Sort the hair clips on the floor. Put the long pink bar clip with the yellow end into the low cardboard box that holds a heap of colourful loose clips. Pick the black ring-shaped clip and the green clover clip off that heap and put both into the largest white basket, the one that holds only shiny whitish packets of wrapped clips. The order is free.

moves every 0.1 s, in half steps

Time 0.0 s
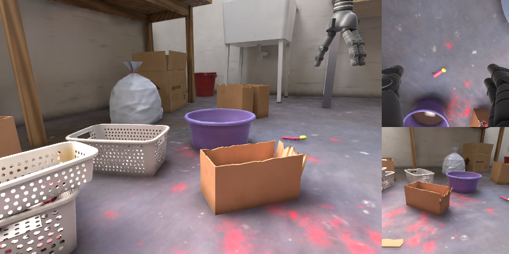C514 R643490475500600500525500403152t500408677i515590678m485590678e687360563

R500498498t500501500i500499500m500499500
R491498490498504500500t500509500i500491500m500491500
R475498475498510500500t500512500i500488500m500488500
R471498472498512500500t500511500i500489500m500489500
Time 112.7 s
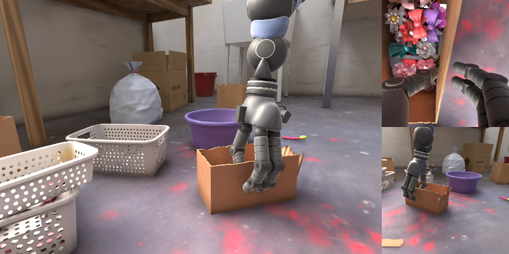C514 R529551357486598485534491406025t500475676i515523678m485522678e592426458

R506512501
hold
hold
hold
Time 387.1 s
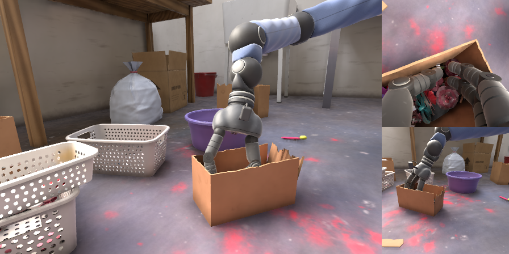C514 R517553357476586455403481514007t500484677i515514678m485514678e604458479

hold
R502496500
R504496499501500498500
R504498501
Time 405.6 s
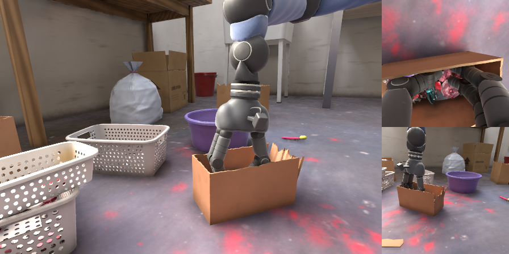C514 R522551358490599491401489488011t500483677i515516678m485516678e592442452

R502496500502500501500
hold
R500496500
hold
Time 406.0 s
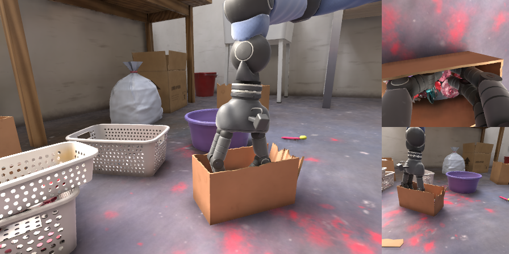C514 R522551358490599492401489487011t500483677i515516678m485516678e592442451

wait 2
R500498500
R500500500
R502500500
R502500500
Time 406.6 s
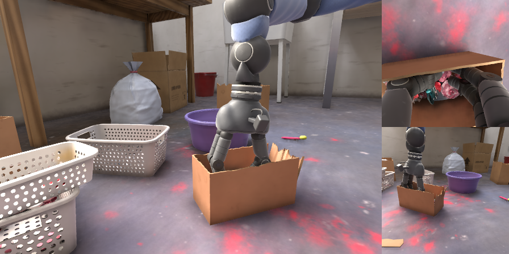C514 R523552358490599492401489487011t500483677i515516678m485516678e592442451

hold
R500500500
hold
hold
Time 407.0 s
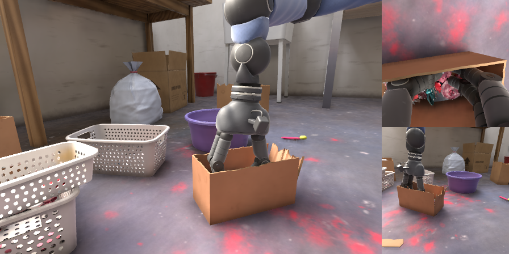C514 R522552358490599492401489487011t500483677i515516678m485516678e592442451

R500498500
R500500500
hold
hold
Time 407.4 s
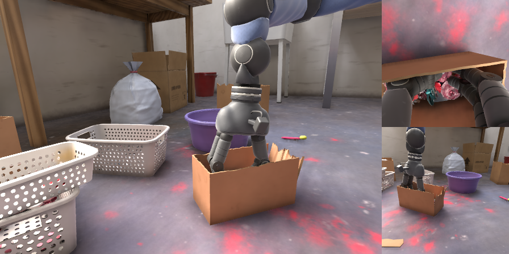C514 R522553358490599492401489487011t500483677i515516678m485516678e592443451

hold
hold
Ri500501500
hold
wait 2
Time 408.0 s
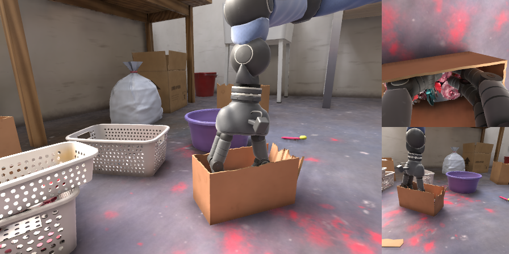C514 R522553358490599492401489487011t500483677i515516678m485516678e592443451

hold
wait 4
R500498498
hold
R502498500
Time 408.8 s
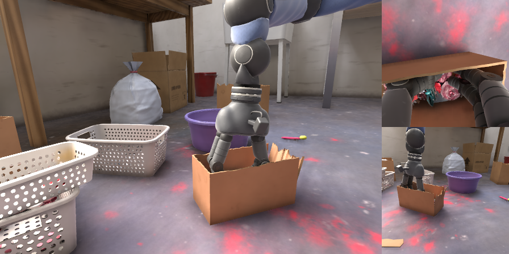C514 R522553358490599492401489487011t500483677i515516678m485516678e592443450

hold
hold
R500498500
hold
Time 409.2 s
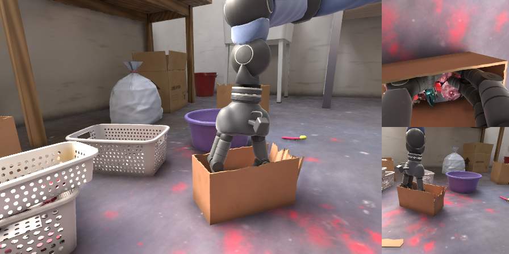C514 R522553358490599492401489488011t500483677i515516678m485516678e592443451

hold
hold
R500498500502500500500i500501500
R500498500504500501500
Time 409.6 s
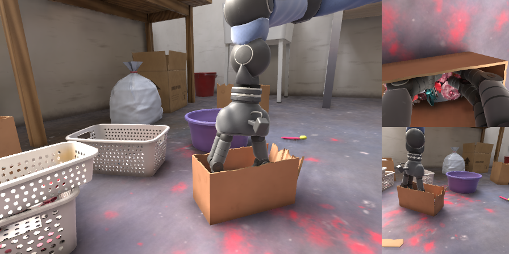C514 R522553358490599492401489487011t500483677i515516678m485516678e592443450

R498498500507500502500
R498498500507500502500
R498498500
Ri500501501
